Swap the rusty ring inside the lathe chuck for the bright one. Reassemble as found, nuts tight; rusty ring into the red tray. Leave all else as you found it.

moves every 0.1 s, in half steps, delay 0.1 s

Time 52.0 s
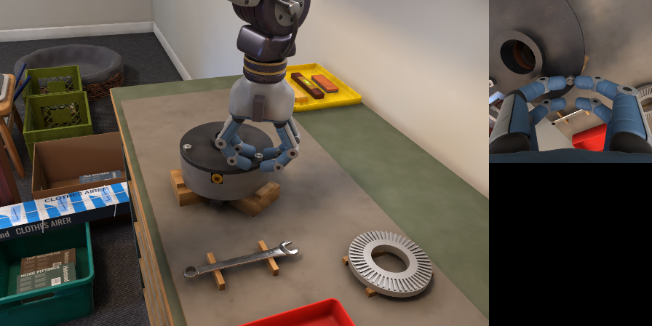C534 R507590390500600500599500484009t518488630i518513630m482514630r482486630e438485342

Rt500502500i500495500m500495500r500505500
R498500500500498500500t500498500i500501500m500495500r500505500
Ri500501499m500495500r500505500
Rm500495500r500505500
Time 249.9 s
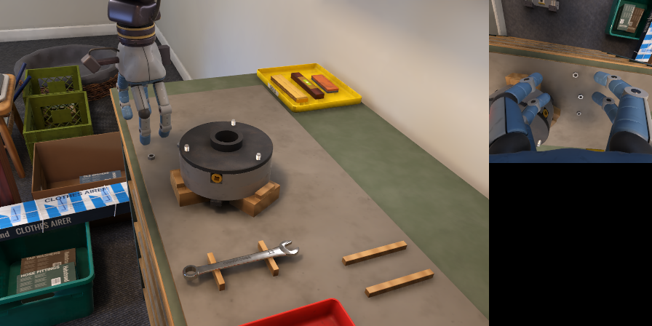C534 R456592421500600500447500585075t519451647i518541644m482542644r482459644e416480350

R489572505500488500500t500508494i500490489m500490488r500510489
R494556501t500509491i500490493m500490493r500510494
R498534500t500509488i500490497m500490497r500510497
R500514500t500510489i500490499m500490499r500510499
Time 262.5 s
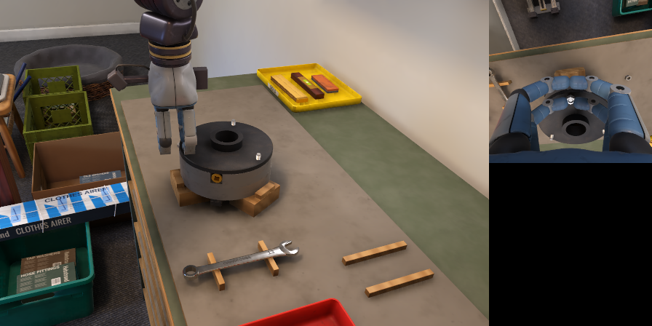C534 R473589398501600500485500599000t519493630i518506630m482512631r482488631e419477338

R504502516500612500500
R505500513500604500500
R504500507500564500500t500499500i500501500m500497499r500502499
R500500502500514502500t500495500i500506500m500501499r500499499
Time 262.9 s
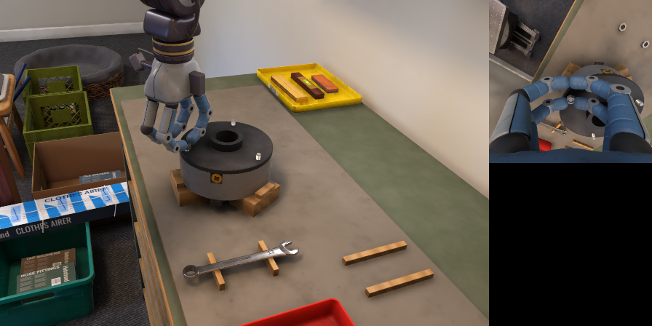C534 R474589401501600500559500581000t519493630i518506630m482512631r482488631e420478341

R496500493500458502500t500493501i500509501m500503500r500497500
R495502487502412500500r500496500
R496500484502392500500t500496500m500503500
R498500484500390500500i500502500
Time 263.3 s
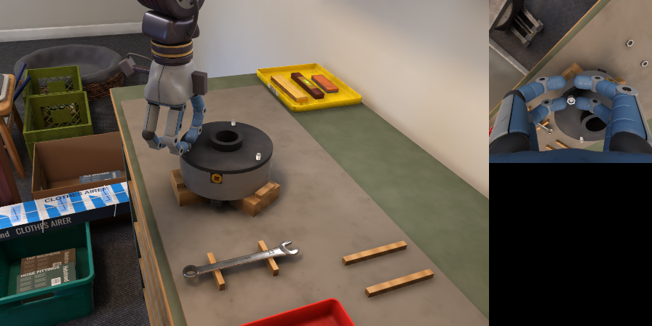C534 R473589400500600500522500598012t519486631i518514631m482514631r482486631e419478340

R502500483500390500500
R506500484500390500500
R509500486500390500500
R512500489500388500500t500503500i500498500m500498500r500502500
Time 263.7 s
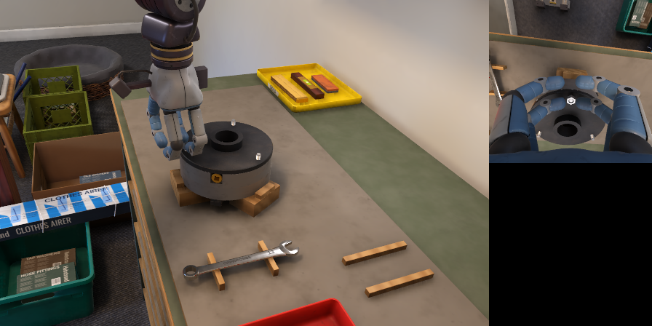C534 R474589396500600500443500582014t519485630i518515631m482516631r482484631e419477338

R514500490502388500500t500506500i500495500m500495500r500505500
R515500494502396500500i500495500r500505500
R510498498500436500500t500504500i500495500m500495500r500505500
R502500500500478500500t500503500i500495500m500499500
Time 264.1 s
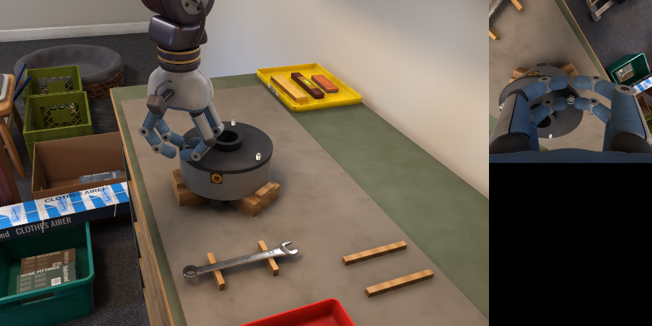C534 R477589394500600500402500518005t519490630i518511631m482512631r482488631e420477337

R500500498500496500500t500503500i500495499r500500499
Rt500503500i500495500m500500499r500500499
R500502500t500504500
R498502500500506498500t500500499i500498498m500496498r500504498
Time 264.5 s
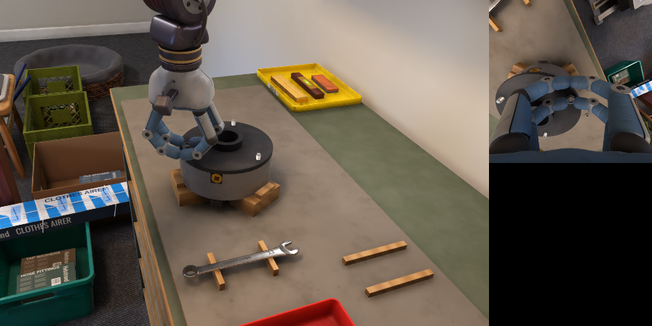C534 R477589394500600500401500514000t519493631i518506631m482512631r482488631e420478337

R493500504500546500500t500500498i500497497r500505498
R487500505500590500500
R486500510498608500500
R486500512498610500500i500498499
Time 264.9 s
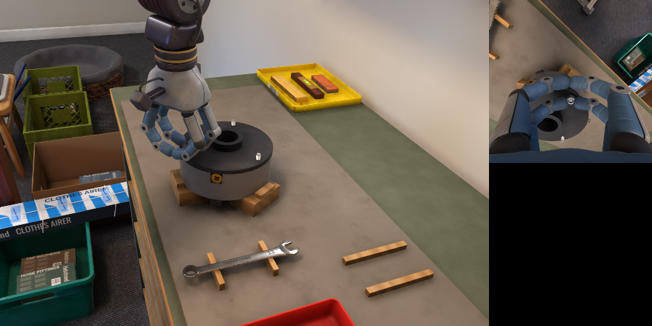C534 R475589395500600500417500556000t519492630i518506630m482512631r482488631e419477337

R491500514500612500500
R494502516500612500500
R498502517500610500500
R500500516500610500500
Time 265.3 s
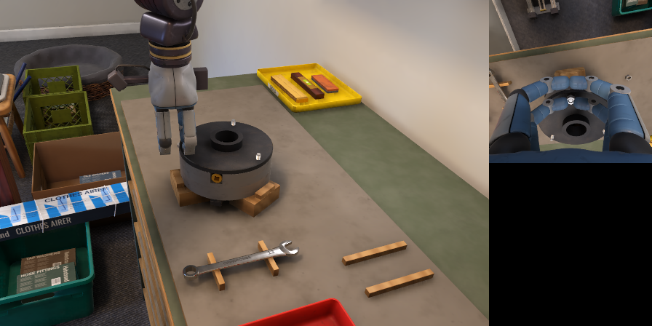C534 R473589398500600500486500599000t519492630i518506630m482512631r482488631e419478338

R504502516500612500500
R506502515500604500500
R504500509500564500500t500499500i500501499m500497498r500502498
R502500501500514502500t500495500i500506500m500501499r500499499
